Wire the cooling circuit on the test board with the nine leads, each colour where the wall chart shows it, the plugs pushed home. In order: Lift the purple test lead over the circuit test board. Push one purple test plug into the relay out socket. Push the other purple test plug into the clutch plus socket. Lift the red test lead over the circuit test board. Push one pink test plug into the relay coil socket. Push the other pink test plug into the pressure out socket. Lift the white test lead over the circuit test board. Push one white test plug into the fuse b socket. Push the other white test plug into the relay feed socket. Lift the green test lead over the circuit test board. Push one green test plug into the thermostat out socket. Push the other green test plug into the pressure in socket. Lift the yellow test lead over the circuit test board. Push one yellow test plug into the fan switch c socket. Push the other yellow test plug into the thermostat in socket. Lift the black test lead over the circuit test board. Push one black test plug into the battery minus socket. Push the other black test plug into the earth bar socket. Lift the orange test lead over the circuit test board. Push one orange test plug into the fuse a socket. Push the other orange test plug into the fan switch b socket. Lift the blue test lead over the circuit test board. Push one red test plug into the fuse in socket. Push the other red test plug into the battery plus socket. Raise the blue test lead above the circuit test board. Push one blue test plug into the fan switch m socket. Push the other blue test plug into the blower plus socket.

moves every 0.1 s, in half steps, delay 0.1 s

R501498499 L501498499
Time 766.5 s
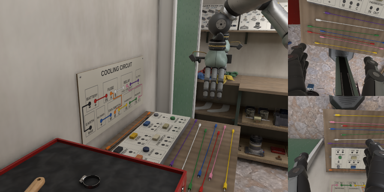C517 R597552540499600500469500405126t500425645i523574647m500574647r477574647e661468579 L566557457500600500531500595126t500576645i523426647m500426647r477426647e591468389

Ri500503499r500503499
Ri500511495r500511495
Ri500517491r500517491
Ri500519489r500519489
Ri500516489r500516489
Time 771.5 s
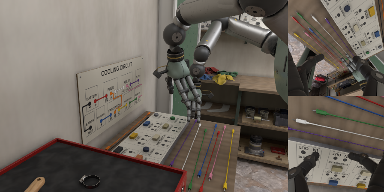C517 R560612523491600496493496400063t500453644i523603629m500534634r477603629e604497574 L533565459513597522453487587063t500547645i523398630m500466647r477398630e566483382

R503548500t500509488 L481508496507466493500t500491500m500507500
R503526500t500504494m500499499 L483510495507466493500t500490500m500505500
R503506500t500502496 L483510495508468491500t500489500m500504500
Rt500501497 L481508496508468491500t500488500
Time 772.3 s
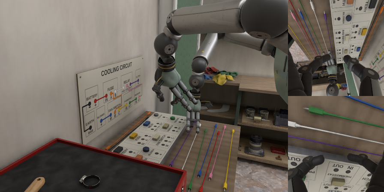C517 R560623523491599496493495400046t500466629i523603629m500530630r477603629e601506575 L524569458510592538415488551027t500526645i523398630m500481646r477398630e565494372

Rt500502498m500502501 L483510498507468493500t500497500m500499501e501516487
L483508498507466493500t500499501i500497498m500491503r500497498
Ri500501499r500501499 L481508496507466493500i500496496r500496497
L483508498508466491500i500498498r500498498
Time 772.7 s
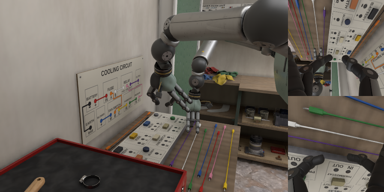C517 R560623523491599496493496400046t500467630i523601630m500530631r477601630e601506575 L519572457505590544404492526021t500523644i523400631m500484646r477399631e565498369

L483508498508468491500
L483510498507468493500r500499499
L482508499507466493500
L483508498505466491500
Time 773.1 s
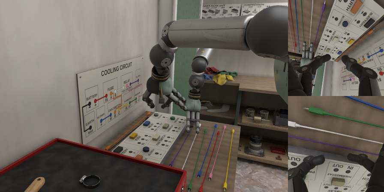C517 R560623523491599496493496400046t500467629i523601630m500531631r477601630e601506575 L514574457499587550400498501024t500522645i523398629m500480646r477399631e566503365

L483508498507468493500
L487508499505472494500
L489506498505476494500
L490504499505480494500e500502500
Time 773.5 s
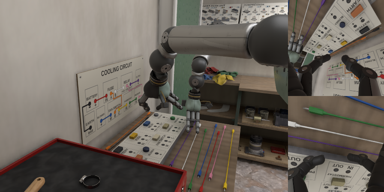C517 R560623523491600496493496400046t500467629i523601630m500531631r477601630e601506575 L510576456492585552403505477024t500522645i523398629m500480646r477399631e566507363

L492504500504482496500e499502501
hold
L501498501500496500500
hold
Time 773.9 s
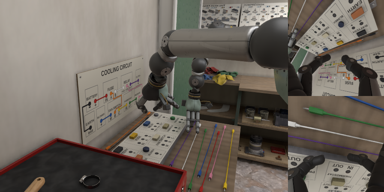C517 R560623523491599496493496400046t500467629i523601630m500531631r477601630e601506575 L508577456488584554407509465024t500522645i523398629m500480646r477399631e567508362

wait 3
L504498501
R504498501
L504496501
hold
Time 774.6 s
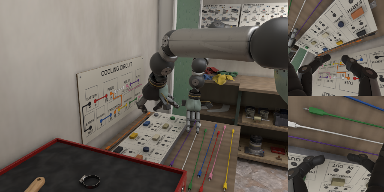C517 R560623523491600496493496400046t500467629i523601630m500531631r477601630e601506575 L508577456488584553407509465024t500522645i523398629m500480646r477399631e567508362

hold
hold
R501518501e496526504
R500536503e495550509
R503544503e495562509
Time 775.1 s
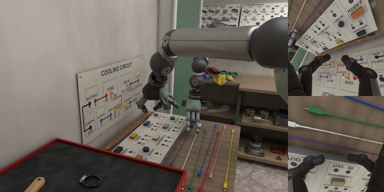C517 R560625523491599496493496400046t500467629i523601630m500531631r477601630e601508575 L508577456488584554407509465024t500522645i523398629m500480646r477399631e567508362

R500544503e496558507
R503536503e497544503
R504528501
R503514500
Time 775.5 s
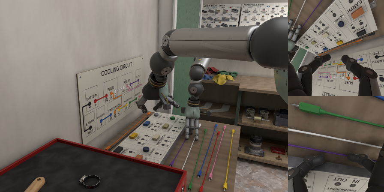C517 R560634524491600496493496400046t500467629i523601630m500531631r477601630e601520577 L508577456488584553407509465024t500522645i523398629m500480646r477399631e567508362

hold
hold
hold
Rt500505501m500496500
Rt500506501m500495500
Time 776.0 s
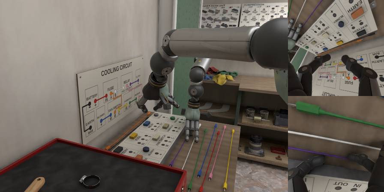C517 R560636524491600497493496400045t500468628i523601630m500531631r477601630e600521577 L508577456488584553407509465024t500522645i523398629m500480646r477399631e567508362

Rm500495500
Rt500504501m500495500
R504504498497500500500t500503501m500495500
Rm500495500
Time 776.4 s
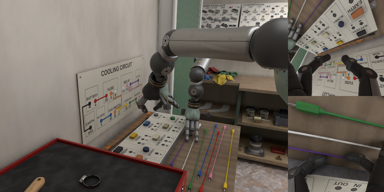C517 R560636524491600497493496400036t500472628i523601630m500526631r477601630e600521577 L508577456488584553407509465024t500522645i523398629m500480646r477399631e567508362

R503504497496500499500t500503501m500495500
Rm500495500
R503504497494500500500t500503501m500495500
Rt500503501m500495500
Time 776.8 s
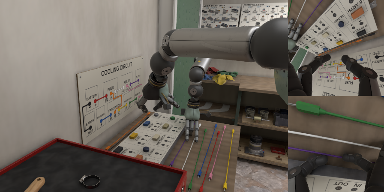C517 R560636524491600496493495400028t500474628i523601630m500520631r477601630e601521578 L508577456488584553407509465024t500522645i523398629m500480646r477399631e567508362

R504506498496500502500t500504501m500495500
R504506498494500500500t500504501m500495500
Rt500504501m500495500
R503506497494500500500t500504501m500495500
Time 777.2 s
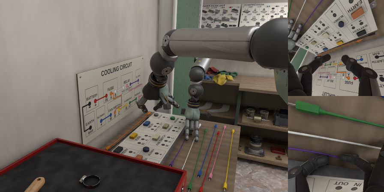C517 R560636524490599493493492401019t500477628i523601630m500514631r477601630e602521579 L508577456488584553407509465024t500522645i523398629m500480646r477399631e567508362

R503504497493500502500m500495500
R503504497492500500500t500503502m500495500
Rt500504502m500495500
R503506497494500500500t500504502m500494500
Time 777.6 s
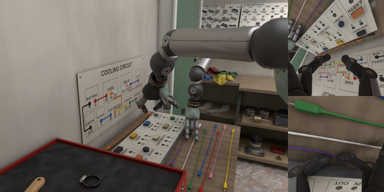C517 R560635524490599490493489401010t500481627i523601630m500509631r477601630e603522581 L508577456488584553407509465024t500522645i523398629m500480646r477399631e567508362

Rt500504501m500494499
Rt500504501m500494499
R504504498t500504501
R504500498t500504502m500496500
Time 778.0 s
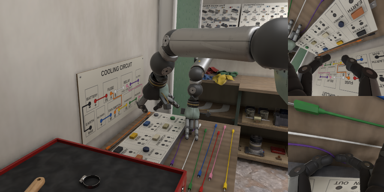C517 R560635524490599488493487401001t500485627i523601630m500504631r477601630e604522582 L508577456488584553407509465024t500522645i523398629m500480646r477399631e567508362

R504494498t500504501
R504488498t500505501
R503480500t500505500
R503472500t500506499
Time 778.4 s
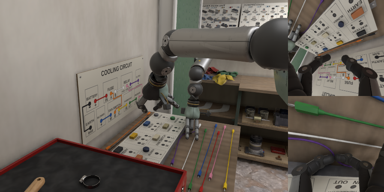C517 R560634524490599487493487401000t500488630i523601630m500503633r477601630e605522582 L508577456488584553407509465024t500522645i523398629m500480646r477399631e567508362

R501468501t500501499
R501466501t500504497i500500499m500491494r500500499
R503466500t500507495i500497502m500486491r500497502
R503470500t500509494i500494505m500484489r500494505e501480499
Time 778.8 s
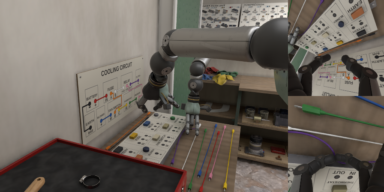C517 R560628524490599487493487401000t500489630i523601631m500504633r477601631e606518583 L508577456488584553407509465024t500522645i523398629m500480646r477399631e567508362

R501484501i500494505r500494505e501486501
R501494501i500496503r500496503e499496499
Ri500496502r500496502e499500499
Ri500497502r500497502
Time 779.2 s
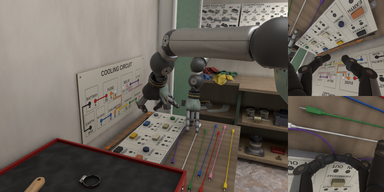C517 R560624524490599487493486401000t500489630i523592638m500503633r477592638e607515584 L508577456488584553407509465024t500522645i523398629m500480646r477399631e567508362

Ri500496502r500496502
R503498500i500494503r500494503
Ri500495503r500495503
Ri500494503r500494503
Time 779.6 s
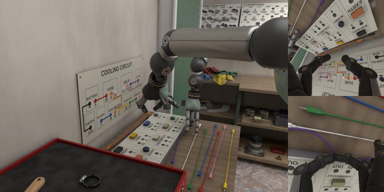C517 R560624524490599487493487401000t500489630i523587641m500503633r477587641e607515584 L508577456488584553407509465024t500522645i523398629m500480646r477399631e567508362

Ri500495503r500495503
Ri500496502r500496502
Ri500497501r500497501
R503478500i500499500r500499500
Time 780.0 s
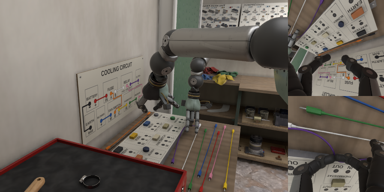C517 R560624524490599487493487401000t500489630i523581644m500503633r477581644e607515584 L508577456488584553407509465024t500522645i523398629m500480646r477399631e567508362

R503450500497500500500i500498500r500498500
R500422500493502502500
R501404501487504502500e539454526
R501396499482504502500
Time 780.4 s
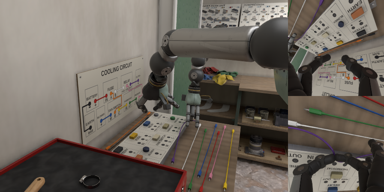C517 R560614523490598485492484402000t500489630i523578645m500503633r477578645e610510586 L508577456488584553407509465024t500522645i523398629m500480646r477399631e567508362

R500394497477504504500
R500396500477506504500
R500392500477506504500e555474529
R500392497477506504500e552476527
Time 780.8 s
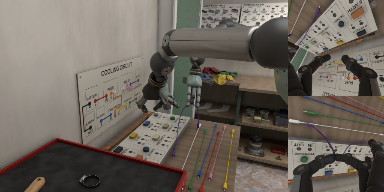C517 R560591523486595471490469405000t500489630i523578645m500503633r477578645e622502594 L508577456488584553407509465024t500522645i523398629m500480646r477399631e567508362

R501394496476506502500e549484524
R497396500475508504500e546490521
R490396502475508504500e542494520
R482396508472508504500e534500516 L508504521
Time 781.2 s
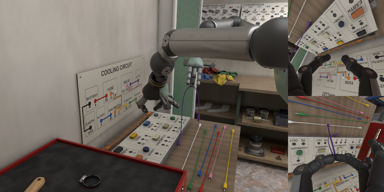C517 R559568522482587455486453413000t500489630i523578645m500503633r477578645e634498599 L508577456488584553407509465024t500522645i523398629m500480646r477399631e567508362

R472400515470508505500e530506515 L517514546
R460406522466508507500e522510512 L526522569500498500500
R450414530465508505500 L532526583500496500500
R443424534465508505500 L534526590
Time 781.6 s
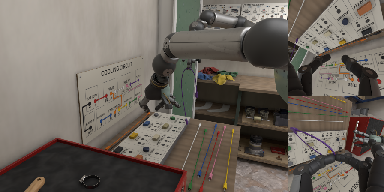C517 R553546525475575438483434427000t500489630i523578645m500503633r477578645e641499603 L511580464487584553407509464024t500522645i523398629m500480646r477399631e563508366

R439434536466510507500 L534528587501496501500
R436438536466510507500 L534528587e468504563
R439444533469508507500 L534526587500496500500
R449452528473508505500 L535526588
